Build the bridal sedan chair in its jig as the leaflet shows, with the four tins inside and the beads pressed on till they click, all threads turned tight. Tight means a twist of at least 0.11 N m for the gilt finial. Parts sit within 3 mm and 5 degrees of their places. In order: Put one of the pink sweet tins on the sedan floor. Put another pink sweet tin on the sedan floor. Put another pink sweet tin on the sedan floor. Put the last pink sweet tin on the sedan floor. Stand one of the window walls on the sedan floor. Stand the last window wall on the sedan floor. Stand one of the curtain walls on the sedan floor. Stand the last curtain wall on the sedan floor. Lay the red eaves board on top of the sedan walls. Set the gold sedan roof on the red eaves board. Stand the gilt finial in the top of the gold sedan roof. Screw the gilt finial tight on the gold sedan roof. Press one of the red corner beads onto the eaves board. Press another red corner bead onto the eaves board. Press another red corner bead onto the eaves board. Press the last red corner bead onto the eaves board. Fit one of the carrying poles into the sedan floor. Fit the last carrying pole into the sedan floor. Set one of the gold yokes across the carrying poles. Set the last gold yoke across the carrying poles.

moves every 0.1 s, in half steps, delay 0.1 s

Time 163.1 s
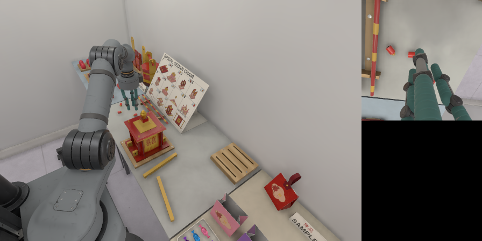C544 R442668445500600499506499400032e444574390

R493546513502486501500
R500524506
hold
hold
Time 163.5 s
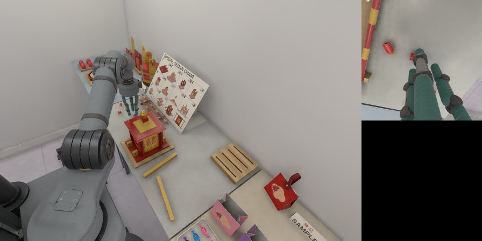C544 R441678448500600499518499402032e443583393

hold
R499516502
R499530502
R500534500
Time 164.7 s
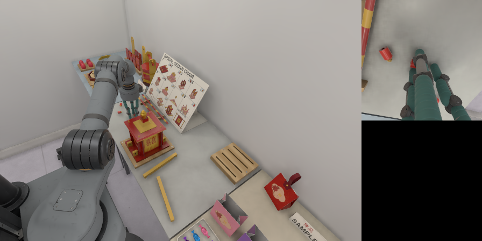C544 R441685448500600500518500402027e443586394

hold
hold
hold
hold
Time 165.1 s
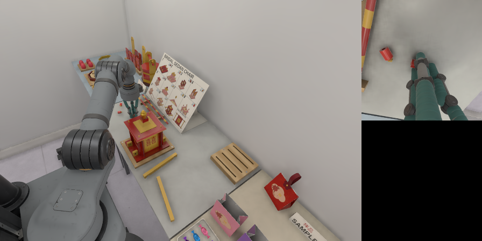C544 R441685448500600500518500402018e443586394

hold
hold
R500478500
R501454496502502501500
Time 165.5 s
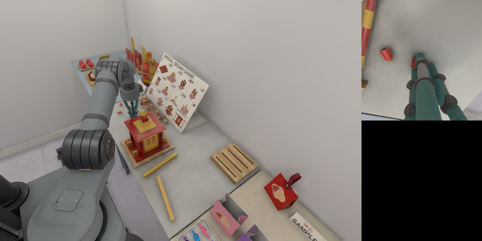C544 R441685448500600500518500402017e443586394

R509432486506508508500
R517424476507514515500
R526420469509520522500
R528420463510522525500
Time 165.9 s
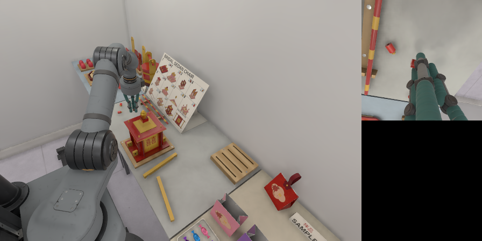C544 R443670445493600506510506401017e447572389

R529418461511522527500
R528418463509522529500
R530420464508522531500
R528424463506522530500
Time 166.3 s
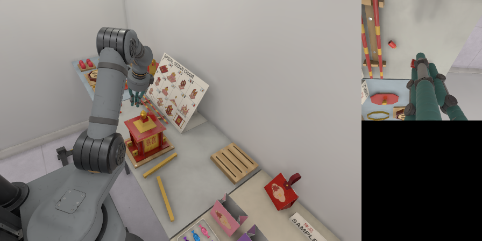C544 R450653437476595517491515402017e459553376

R528428463506520530500
R528434463506520532500
R528442463506520532500
R530448464503518533500
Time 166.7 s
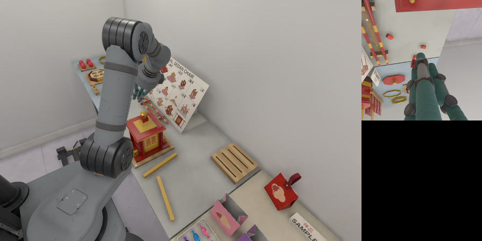C544 R456638429459587528472517406017e470543362

R530456464503518533500
R530462464503518533500
R530470464501516534500
R528476463501516534500
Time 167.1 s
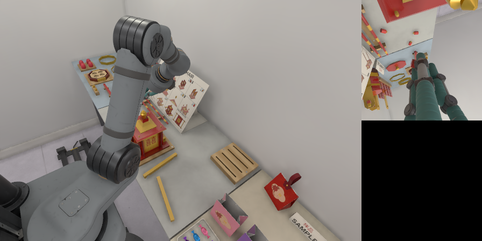C544 R462628421444575537455511411017e480540351

R530482464501514534500
R530488464501514534500
R531494462500512536500
R530496464498512535500
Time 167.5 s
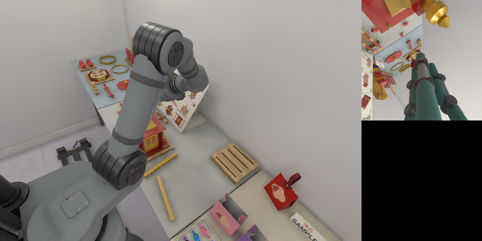C544 R468625413432559544444498417017e491541346

R530496464498512535500
R529498461498510535500
R531498462498508535500
R532498463498508535500
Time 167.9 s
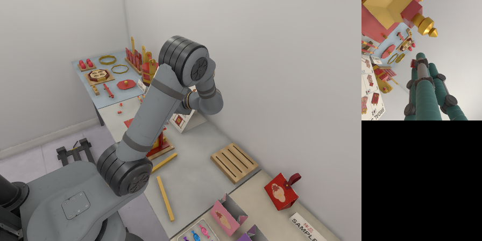C544 R475624405423540550440482422017e505546344

R532498463496506535500
R531502462495506537500
R528514463495504537500
R530532464498504535500
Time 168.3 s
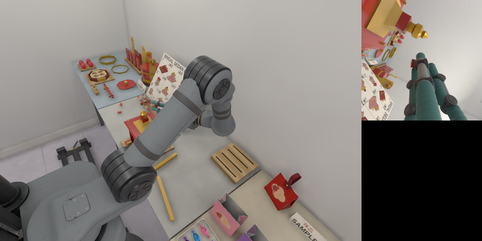C544 R481624397418519554443464426017e519556341

R529554466497502533500
R523570470496500528500
R513566481498500516500
R505548493498500506500
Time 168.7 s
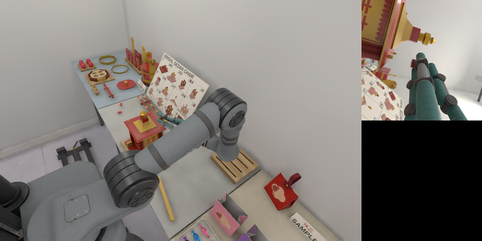C544 R487636390416501554453451427017e533576340

R501524498
R500508500
hold
hold
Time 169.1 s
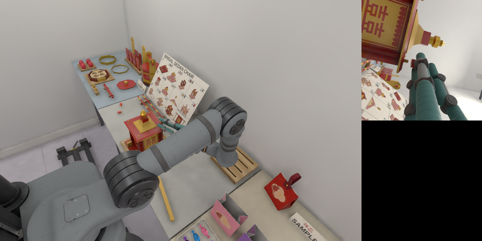C544 R487640390416500554453450427017e536584341

R498504499499502502500
R499510497
R501512498
R502512501
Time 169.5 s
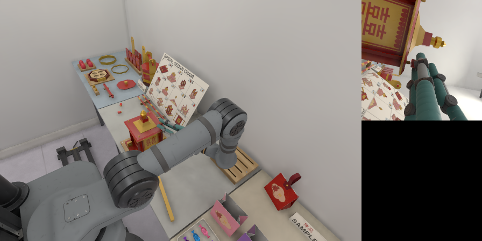C544 R487642390416500555453449428017e536585340

R500512500
R500512500
hold
hold
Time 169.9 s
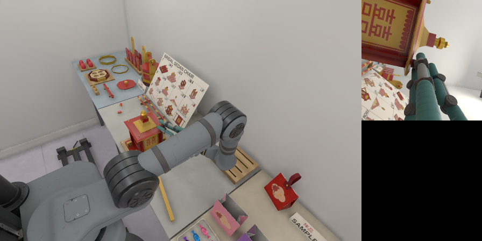C544 R487644390416499555453449428017e537587341

R500508500
R499510497499498496500
R499512497
R497514497
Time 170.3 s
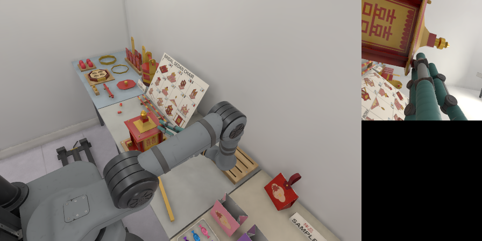C544 R487644389416499555453450428017e537587341

hold
hold
R498508499
R499504502499498497500
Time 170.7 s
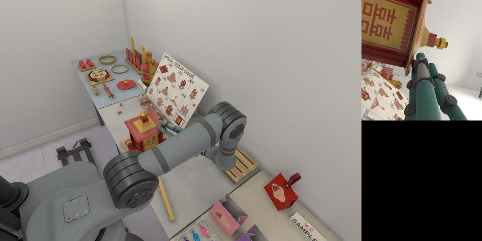C544 R487644389417499555453450428017e537588341

R499502504
R501500503498500499510
hold
hold
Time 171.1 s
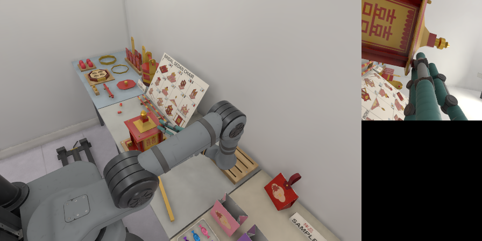C544 R487644390416500555453449428020e536587341

hold
hold
hold
R512488489502500501500
R526472482
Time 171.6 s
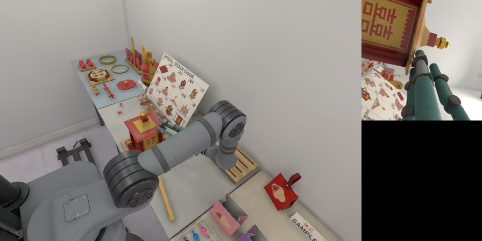C544 R488644390416500555453449428027e536587341

R523448483
R512428489
R503418497500500500500
R500418500
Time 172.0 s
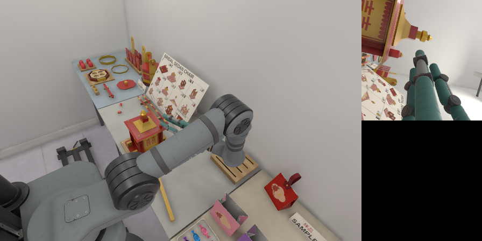C544 R492631387417500555452450428027e536578336

R500434500
R500454500
R500476500
hold
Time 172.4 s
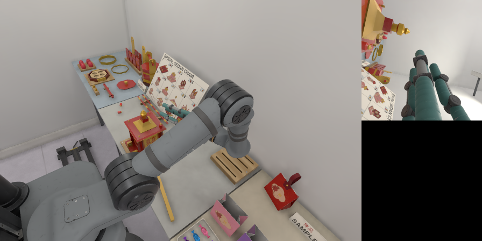C544 R492619387417500555452450428027e532566333

hold
hold
B500505500
B500517500
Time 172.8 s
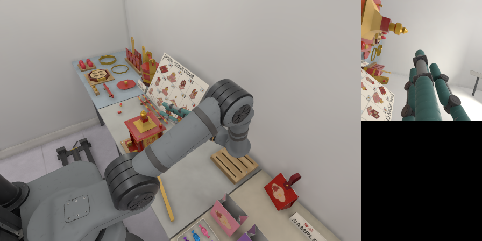C544 R492618387416499555453450428027e532565333

B501532500
B501543501
B501545501
B501537500
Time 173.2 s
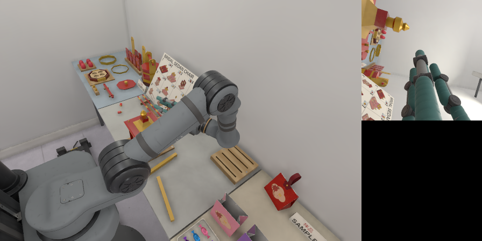C544 R483619399416499555453449428027e525566343

B501521500
hold
hold
hold
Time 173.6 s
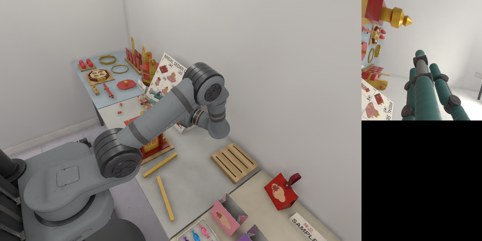C544 R479619405416499555453450428027e519566352

hold
hold
hold
hold
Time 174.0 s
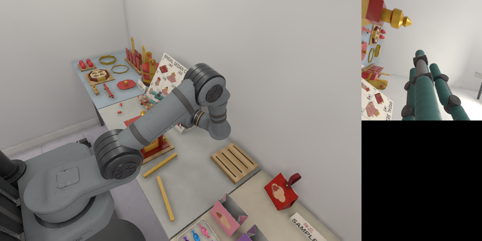C544 R479619405416499555453450428027e519566351

hold
R499502502501500498505
R494506506503500492500
R485512514504500482500
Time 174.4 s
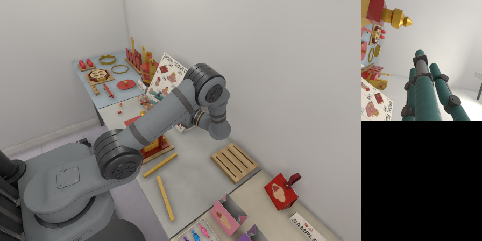C544 R479619405416500555452450427029e519566351

R474520520507498475500
R467526527510498467500
R467528528511496464500
R467528528509496463500
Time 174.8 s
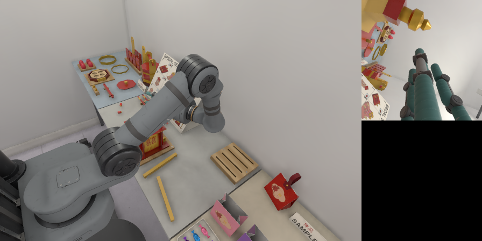C544 R473623410417514554445466424032e514561355

R467528528509494463500
R468528529509492463500
R468530529509492463500
R467530528509490463500
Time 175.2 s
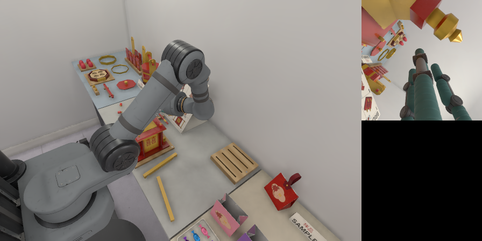C544 R466630416421532551442487419032e505554360

R467528528509488463500
R467528528508488465500
R467528527508488465500
R467528527506486464500
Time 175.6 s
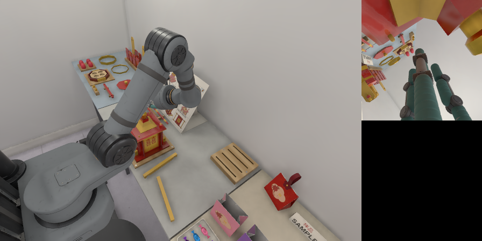C544 R459636422427549547449507414032e494549365

R467528528506484464500
R467528528506482466500
R468528529504482465500
R469526527503482467500
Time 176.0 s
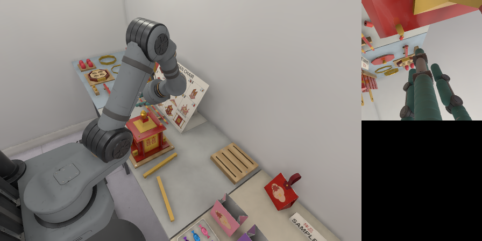C544 R452642428436565541464522409032e482545370

R467526527503480467500
R469528527503478467500
R468528529503478469500
R468526529503478469500
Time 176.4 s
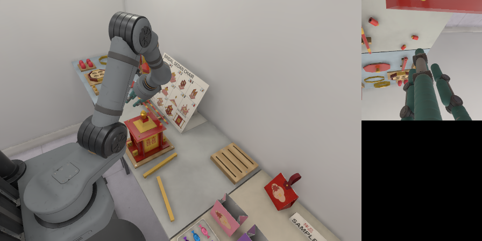C544 R445648434448578534486531406032e470544375

R467528527501476468500
R467530527498476470500
R469530527497476471500
R469532527497474471500
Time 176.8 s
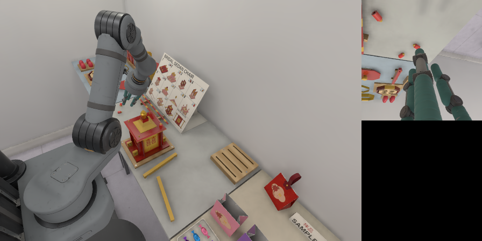C544 R438654440461589525510531405032e459545382

R469534527497474471500
R468534529497472471500
R469536527495472473500
R469538527492472474500
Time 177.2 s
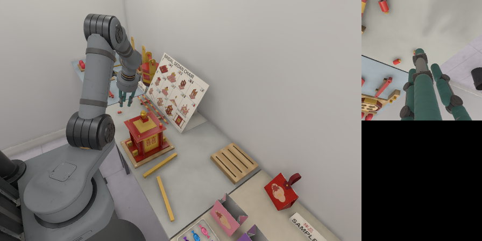C544 R432662446476596516535524410032e447550390

R469538527492472476500
R469540527492472476500
R470540525491472478500
R472538524490474480500
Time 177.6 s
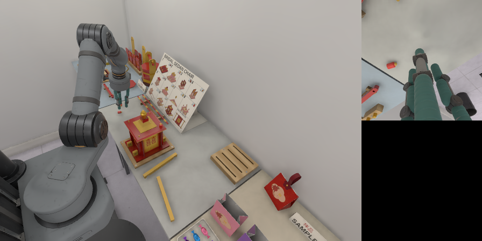C544 R425670452491599505557510418032e435559400

R479538518493482485500
R488536511497488490500
R496522505
hold
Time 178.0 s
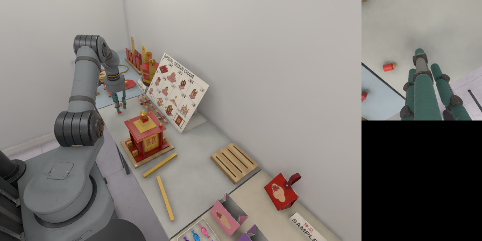C544 R421678455500600499567499426032e426570407

hold
R500514500
R500530500500500500500
R500534500
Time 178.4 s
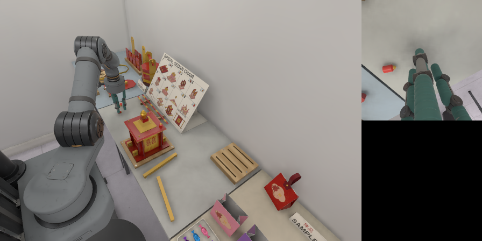C544 R421680455500600500567500426032e426571407

R500526500
hold
R500504500
hold
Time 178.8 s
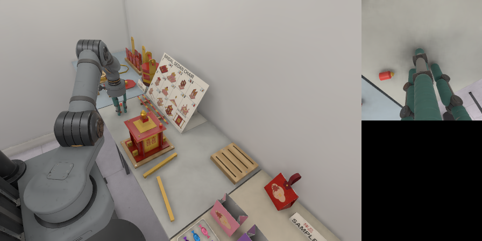C544 R421685455500600500567500426032e426575409

R500500500500500500477
hold
hold
hold
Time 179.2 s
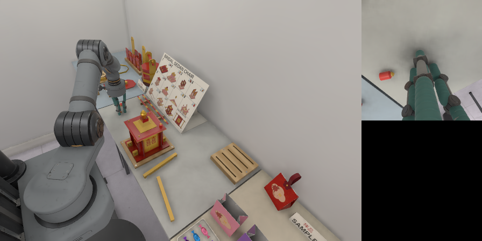C544 R421685455500600500567500426022e426575409

hold
hold
hold
hold
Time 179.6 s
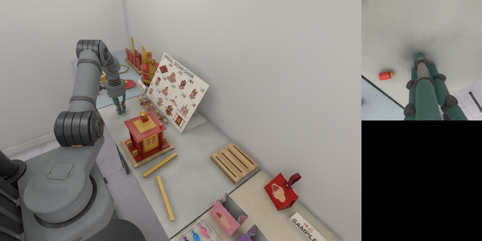C544 R421685455500600500567500426018e426575409

hold
hold
R500478500
R501454496499500497500
R508438484498502489500
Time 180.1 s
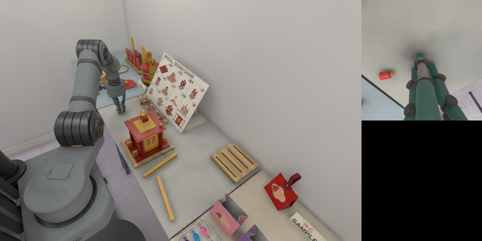C544 R421683455500600500567500426018e426573408

R513436471495506477500
R516434461494508468500
R522434455494510464500
R523434453494510462500
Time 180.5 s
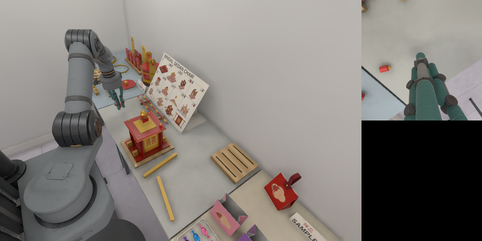C544 R424670450513599498564490424018e421563403

R524436451494510462500
R524442451495510460500
R523448453495510460500
R522452455495508460500
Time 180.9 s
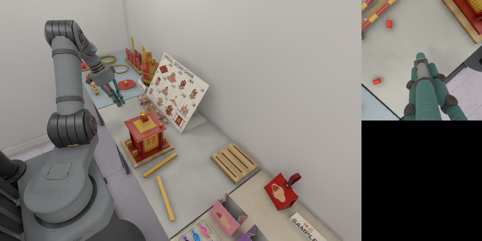C544 R429656440539592494553472420018e413556396

R523456453497508461500
R521462452497508461500
R521468452497508461500
R523474453500508460500
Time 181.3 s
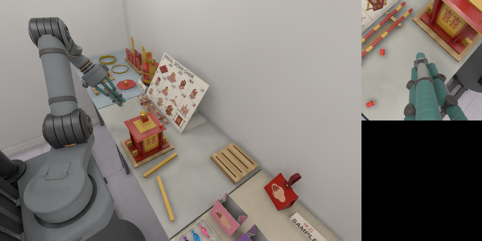C544 R433646430562578489539458418018e405554393

R523478453500508460500
R521482452499506461500
R519486454499506461500
R519490454501506462500
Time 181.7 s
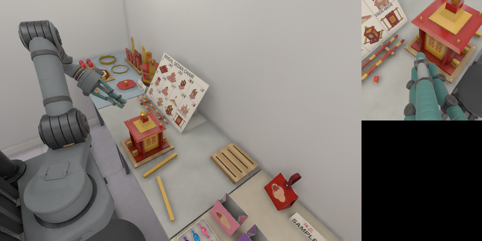C544 R438641420581558485522449417018e397557393

R521492454501504462500
R521490454501504462500
R519490454501504462500
R519492454503504463500
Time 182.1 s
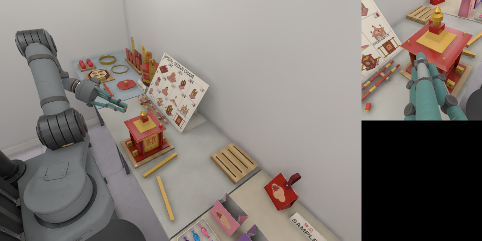C544 R443639410593533483504446416018e390565395

R518492455503502463500
R516492461501502468500
R511496468501500475500
R508510477502500484500
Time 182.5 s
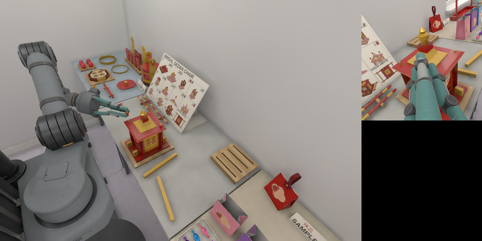C544 R446637401598507482488448415018e384576398

R504522489501500492500
R501520498
hold
hold
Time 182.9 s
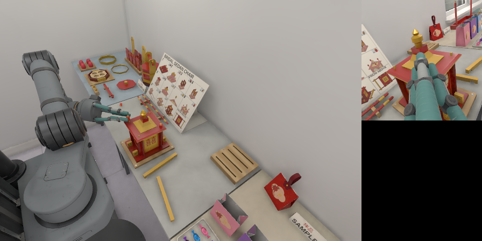C544 R447640398598499482484450415018e382584400

hold
R502504501
R502510501
R503512499500502500500
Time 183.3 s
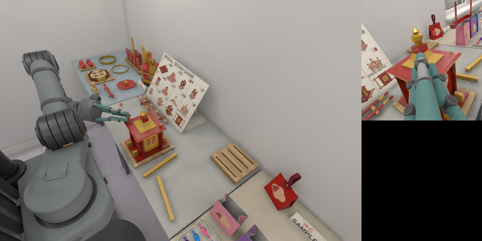C544 R447641398598500482484450415018e382583400

R500512500
R500510500
R500510500
hold
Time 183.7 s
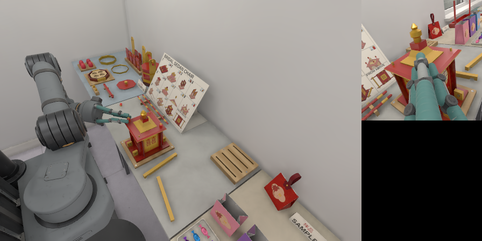C544 R448643398598499481483450415018e382586400

hold
R499506502
R501508503499498502500
R501510504499498504500
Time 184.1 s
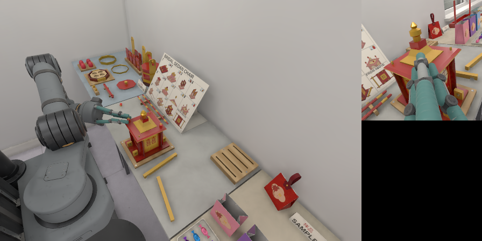C544 R448644398598499481483450415018e382587401

R501512504
hold
hold
R501506504
